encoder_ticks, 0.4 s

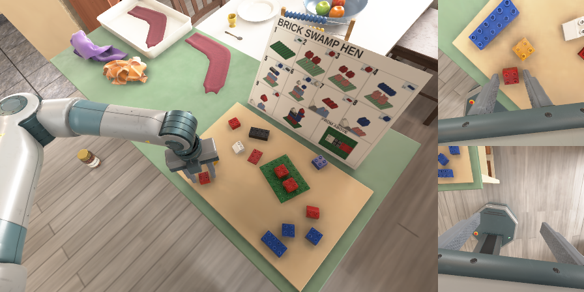R joints 113 37 -85 122 -64 96 -93, 450 -141 1127, 0 0 -100, 0 -100 0, 128. L joints 78 74 -88 118 -98 83 -68, 480 433 858, 0 0 -100, 93 -38 0, 51. Torso joints 679. Camera 444 119 1532, 17 47 -86, 81 -56 -15
3333,2472,1085,3441,1318,3141,994,128,2938,2892,1042,3393,938,2990,1276,51,679

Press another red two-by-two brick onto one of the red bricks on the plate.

3333,2472,1085,3441,1318,3141,995,128,2930,2891,1039,3391,930,2980,1276,51,679
